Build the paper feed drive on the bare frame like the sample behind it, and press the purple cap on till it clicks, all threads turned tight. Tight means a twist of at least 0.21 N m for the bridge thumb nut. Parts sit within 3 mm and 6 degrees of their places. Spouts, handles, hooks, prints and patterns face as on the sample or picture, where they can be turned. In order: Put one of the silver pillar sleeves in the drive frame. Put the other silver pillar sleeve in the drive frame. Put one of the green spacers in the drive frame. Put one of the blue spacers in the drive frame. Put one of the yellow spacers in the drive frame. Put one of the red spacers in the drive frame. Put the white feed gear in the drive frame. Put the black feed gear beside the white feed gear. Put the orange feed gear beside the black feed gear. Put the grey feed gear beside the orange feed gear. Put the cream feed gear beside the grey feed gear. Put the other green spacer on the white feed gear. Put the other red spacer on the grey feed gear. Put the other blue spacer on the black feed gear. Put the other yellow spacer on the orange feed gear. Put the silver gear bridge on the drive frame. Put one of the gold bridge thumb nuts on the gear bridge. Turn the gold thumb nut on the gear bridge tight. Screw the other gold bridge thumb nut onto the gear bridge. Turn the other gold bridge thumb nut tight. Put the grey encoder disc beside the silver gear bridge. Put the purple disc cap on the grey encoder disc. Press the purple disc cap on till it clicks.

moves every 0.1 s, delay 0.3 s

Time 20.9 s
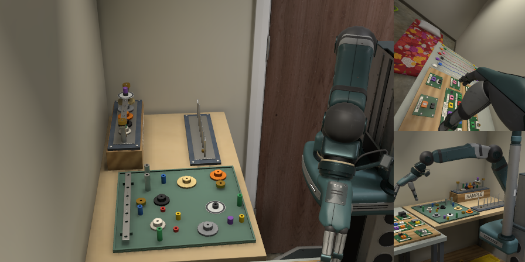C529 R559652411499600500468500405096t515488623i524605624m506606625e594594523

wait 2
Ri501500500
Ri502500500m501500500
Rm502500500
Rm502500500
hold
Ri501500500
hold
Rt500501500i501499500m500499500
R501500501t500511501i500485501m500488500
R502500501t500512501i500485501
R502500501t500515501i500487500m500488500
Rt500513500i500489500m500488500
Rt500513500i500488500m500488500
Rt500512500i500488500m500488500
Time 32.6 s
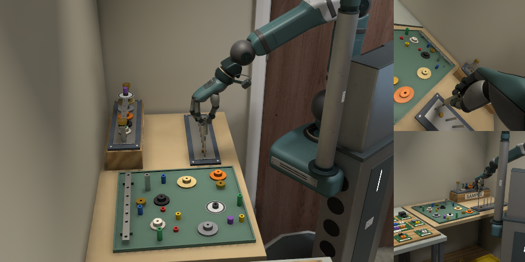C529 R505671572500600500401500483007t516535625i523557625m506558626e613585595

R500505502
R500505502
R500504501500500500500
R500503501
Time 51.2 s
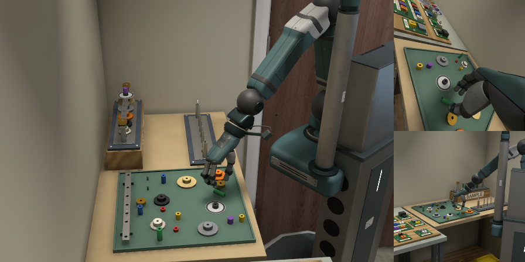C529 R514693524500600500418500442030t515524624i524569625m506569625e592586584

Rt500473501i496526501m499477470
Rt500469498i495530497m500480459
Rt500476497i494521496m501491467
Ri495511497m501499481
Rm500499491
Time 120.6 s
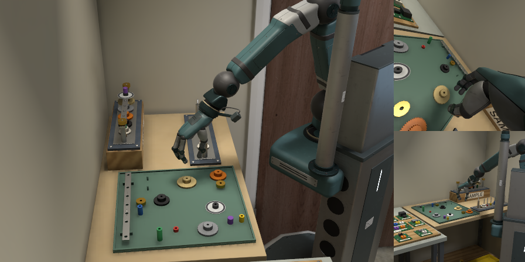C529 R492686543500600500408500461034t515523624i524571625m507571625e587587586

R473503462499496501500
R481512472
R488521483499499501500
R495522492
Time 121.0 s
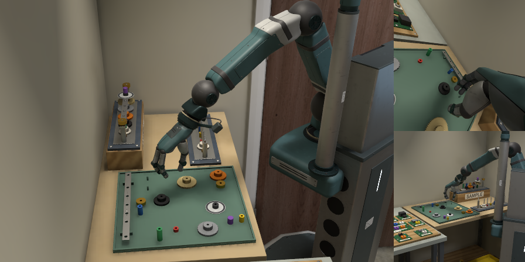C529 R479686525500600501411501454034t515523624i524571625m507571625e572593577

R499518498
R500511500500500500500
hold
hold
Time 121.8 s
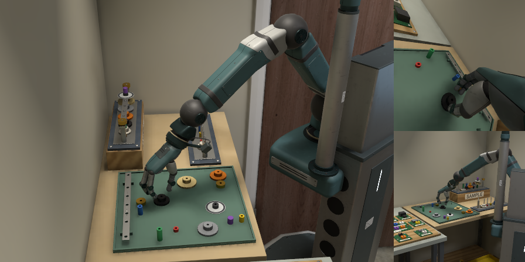C529 R473696516500600500413500452034t515523624i524571625m507571625e563600571

R500512500
R500510500
hold
R501502500
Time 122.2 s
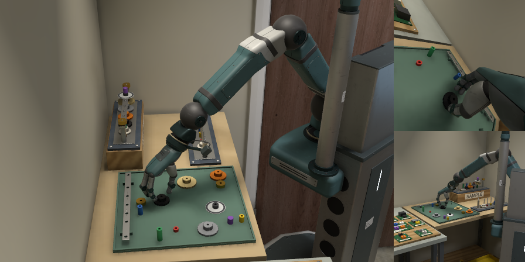C529 R473699516500600500412500452034t515523624i524571625m507571625e562600570

hold
Rt501506500i500495500m500495500
hold
Ri500495500m500495500
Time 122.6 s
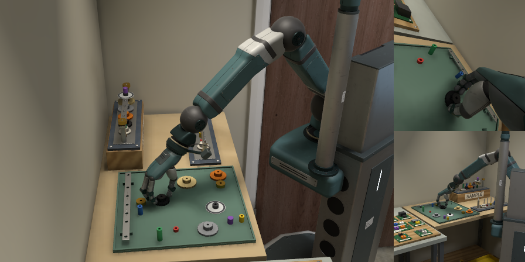C529 R473701516500600500413500452034t515523624i524571625m507571625e561601570

Rt500505500i500494500m500495500
Rt500504500i500495500m500495500
Rt500504500i500494500m500495500
Rt500499500i500494500m500499500
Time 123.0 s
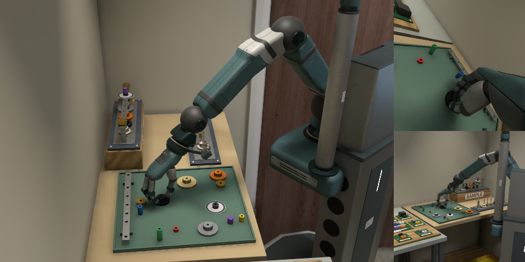C529 R473701516500600500413500452023t515528624i524566625m507566625e562601570

Ri500496500
Rt500505499i499499499m500497499
Rt501511497i499498498m499495498
Rt501510498i499499499m500497499
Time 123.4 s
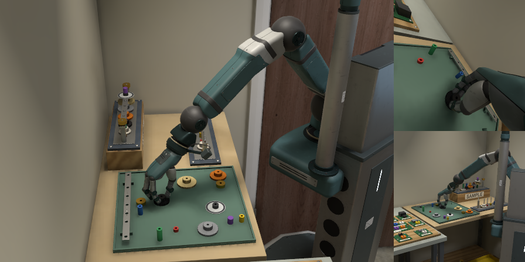C529 R473701516500600500413500452018t515529625i525560626m507563626e562601570

Rt501507498
Rm500497499
Rt500507498i499496499m500496498
hold
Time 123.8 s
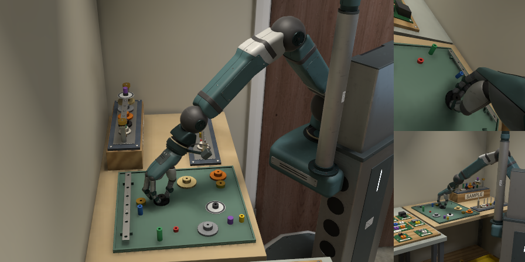C529 R473701516500600500413500452016t515531624i524561625m506563625e562601570

Rt500508498
hold
R500495502
R501487503t501509498m499495499
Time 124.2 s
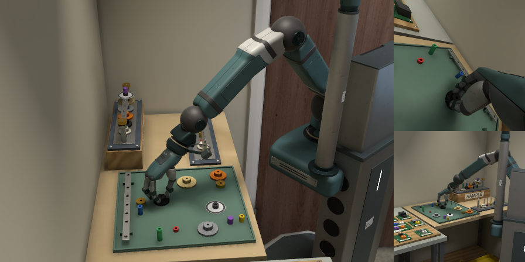C529 R473701516500600500413500452016t515531624i524561625m507562625e562601570

R504482512500501500500
R509482524500503500500i499496499
R514484537500505500500m500495498
R516487545500507500500t501510497i499495498
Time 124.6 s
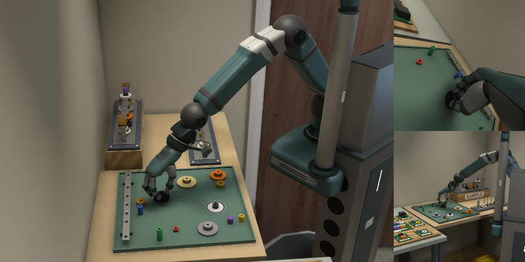C529 R473698517500600500412500452015t515531624i524561625m506563625e563600570

R517489549500508500500
R518489551500508500500m500495498
R518489551501508500500
R518489552501509499500
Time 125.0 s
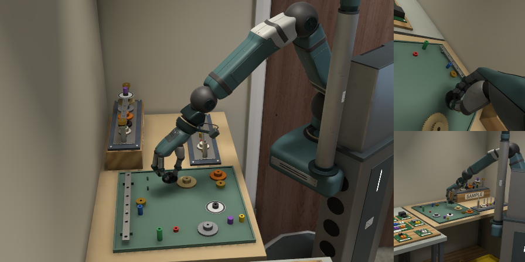C529 R478692530500600500409499458015t515531624i524561626m506562626e571593578

R517490552500510499500
R517490552500510500500
R517489552501510500500
R517489553501511499500
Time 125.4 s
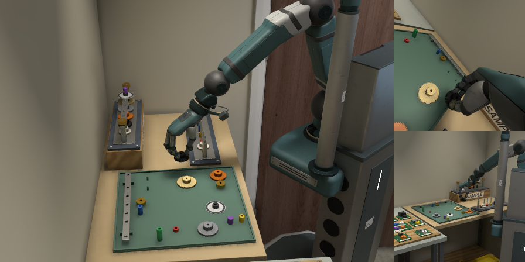C529 R487687554500600499404499471015t515531624i524561625m506562625e584588587

R518490553501512499500
R518490553500513500500
R516491548501512500500
R513493540501510499500
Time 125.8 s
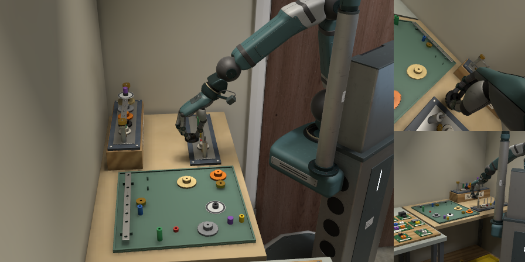C529 R494683572499600500401499484015t515531624i524561625m506562625e597585593

R508499530501507499500
R504507518501504500500
R502510509
hold
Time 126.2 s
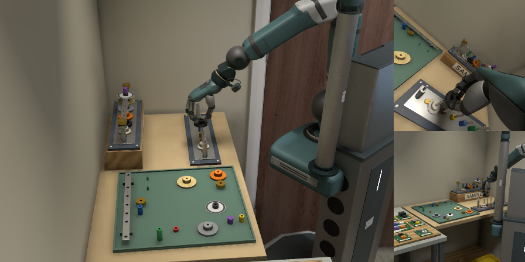C529 R502679592500600499400500503015t515531624i524561625m506562625e608585594

hold
hold
hold
R500501500
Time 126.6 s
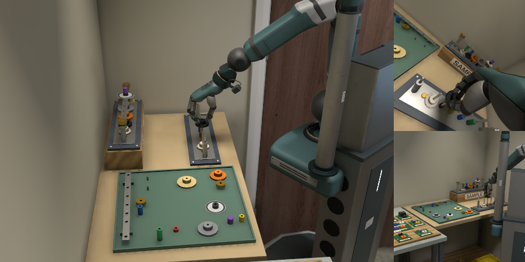C529 R503682595500600500400500505015t515531624i524561625m506562625e608585594

R501503500
R501504500
R500504500
R500504500
R500504500
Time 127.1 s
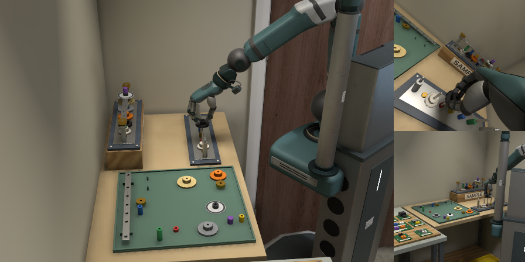C529 R503683595500600500400500505015t515531624i524561625m506562625e607585594

hold
Rt500510497m500494497
hold
hold
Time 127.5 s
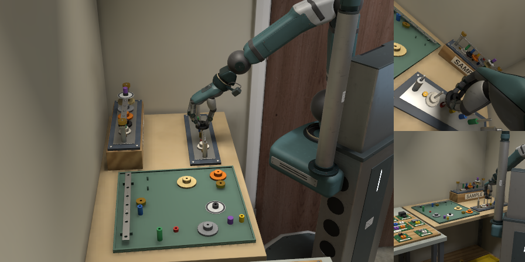C529 R503685595500600500400500505015t515531624i524561625m506562625e606585594

R500507500
R500514500
R500521500
R500525500
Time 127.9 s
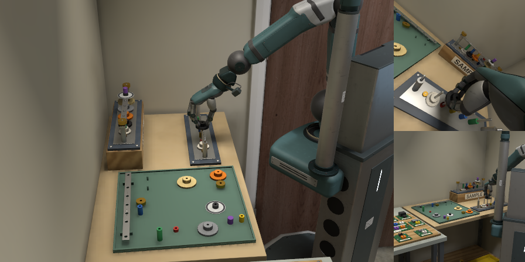C529 R503685595499600500400499505015t515531624i524560625m506562625e606585594

R501523500
R500516500t500508498i500497499m500496498
R500508500t500503500i500499500m500499500
Rt500499500i500501500m500501500
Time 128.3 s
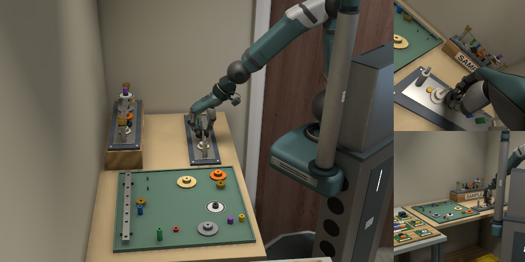C529 R503694595500600500400500505015t515531624i524560625m506562625e600585594

Rt500497500i500503500m500503500
Rt500495500i500505500m500505500
Rt501493500i500509500m500508500
Rt501495500i500507500m500506500
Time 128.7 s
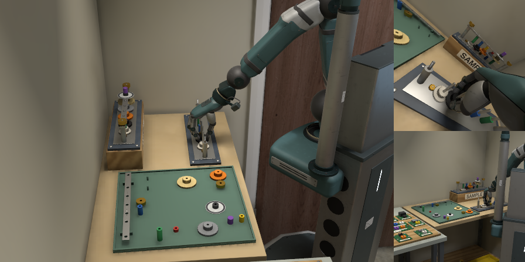C529 R503697595500600500400500505018t514529625i524561625m506563625e596585594

Rm500503500
hold
hold
hold
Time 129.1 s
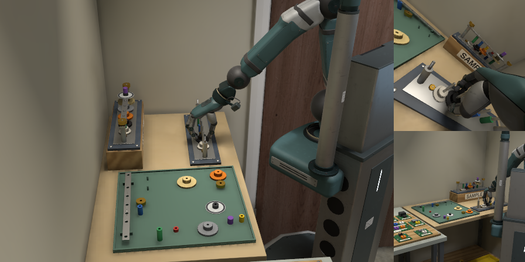C529 R503697595500600500400500505032t515523624i524569625m506571625e597585594

hold
R500492500
R500482499
R501472496500499500500
R500466491500498500500t500499500i500501500m500501500
R500471478500494500500
R500481466500491499500
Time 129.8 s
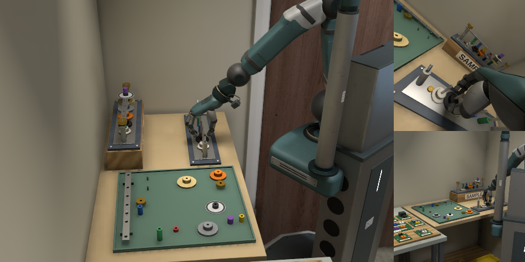C529 R503694595500600500400500504032t515523624i524570625m506571625e599585594

R500491456500488499500
R500498449500486500500
R501501446500486500500
R503502446499487500500
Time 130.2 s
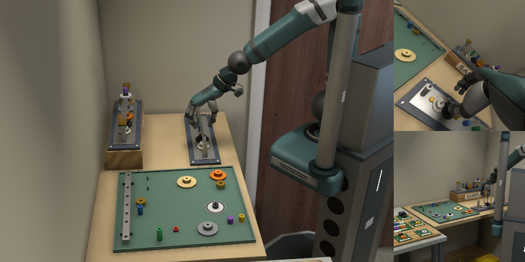C529 R503682587500600500400500496033t515522624i524571625m506571625e607585594

R510503448499487500500
R518503451499487500500
R524506459499488500500
R526512468499490500500
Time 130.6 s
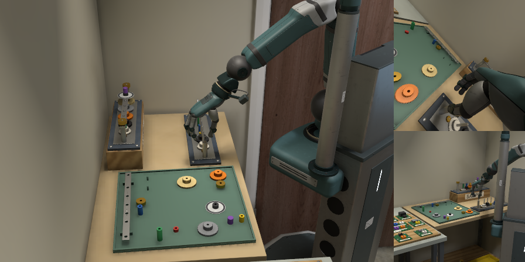C529 R503682566500600501403500477034t515522624i524571625m506571625e604585594

R520522479499493500500
R511529489
R505528495
R502520497
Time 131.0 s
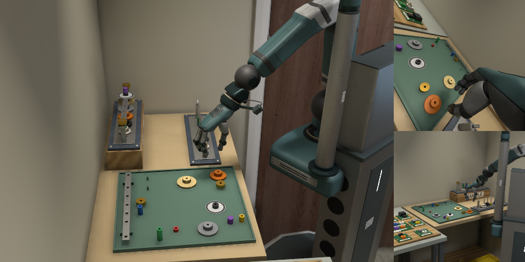C529 R511685550500600500408500460034t515522624i524571625m506571625e605585594

R501510499
hold
R501500500
hold
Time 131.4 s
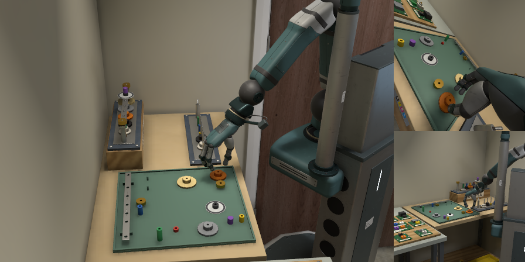C529 R514695547500600500409500458034t515522624i524571625m506571625e599585591

R500501500
R500505500
R501510499500499500500
R501511499
R500510500
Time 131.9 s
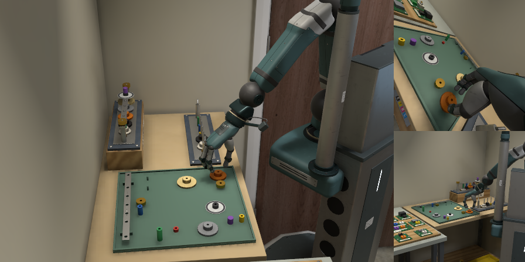C529 R514696547500600500409500458034t515522624i524571625m506571625e598585591

R500506500500500500500
R500502500
hold
Rt500505500i500496500m500495500
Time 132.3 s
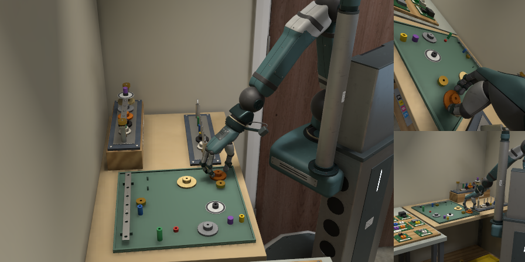C529 R514701547500600500410500457034t515522624i524571625m506571625e595585589

hold
Rt500505500i500496500m500495500
Rt500504500i500496500m500495500
Rt500504500i500496500m500495500
Rt500504500i500496500m500495500
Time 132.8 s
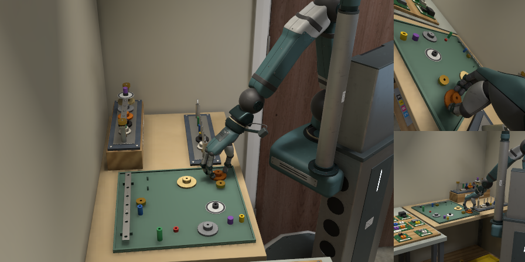C529 R514701547500600500410500457028t515525624i524568625m506568625e594585589

Rt500504500i500496500m500495500
Rt500499500i500496500m500500499
Ri500496501m500501500
Ri500495500
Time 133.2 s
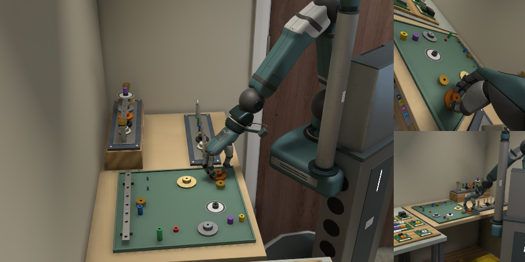C529 R514701547500600500410500457019t515529624i524564625m506563625e595585589

Rt500504499i499500500m500499500
Rt500509498i499499499m500496499
hold
Rt501506499m500497499
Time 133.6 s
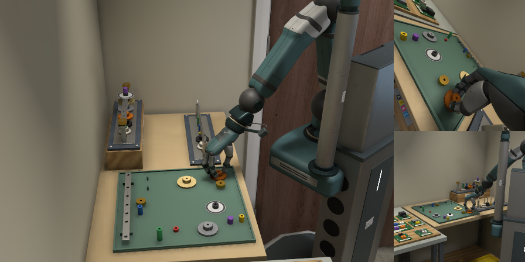C529 R514701547500600500410500457018t515528625i524560626m506563625e595585589

Rt501506499i500497499
Rt501507498i499496498m500496498
hold
Rt500508498i499496499
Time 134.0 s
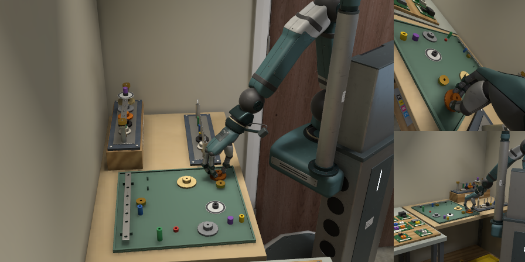C529 R514701547500600500410500457016t515531624i524561626m507563626e595585589

hold
R500496500t500509498m499496499
R500488500
R500477503m500495499
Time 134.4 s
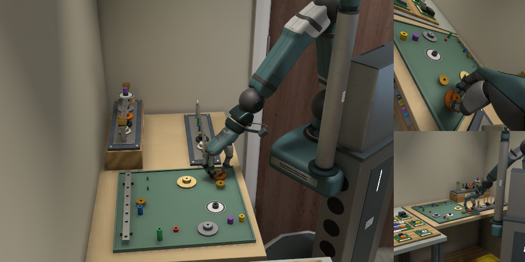C529 R514701547500600500410500457016t516530624i523560625m507562625e595585589

R500467506500501500500i499495498m500495498
R501465516500504500500
R502471529500508500500t501509498
R503481541500511500500t501510497m500495498
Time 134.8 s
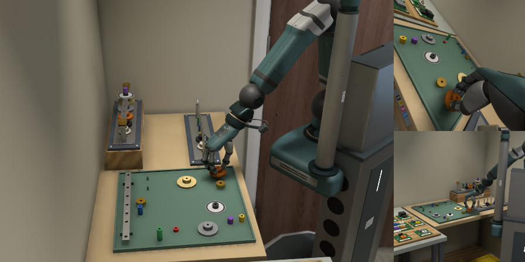C529 R514696547500600500410500457015t515531624i524561626m506562625e599585591

R502489548500513500500t501511497
R499494551501514499500
R495495553501515499500
R490495554501516500500
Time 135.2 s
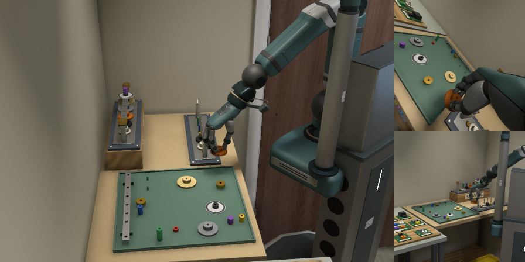C529 R515684558499600499406499467015t515531624i523560625m506562625e612585596

R485495553501516500500
R481496551501515500500
R477496549501514500500
R478497545501512500500
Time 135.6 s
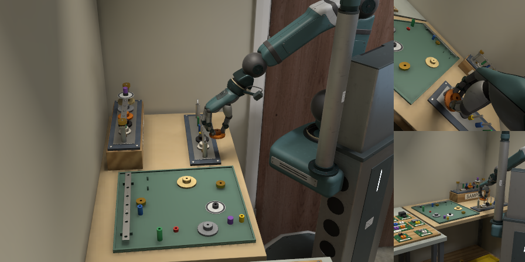C529 R514681578500600499401500488015t515531624i523560625m506562625e618586596

R482499538501509500500
R488503527501506501500
R494509515
R498510507501501500500
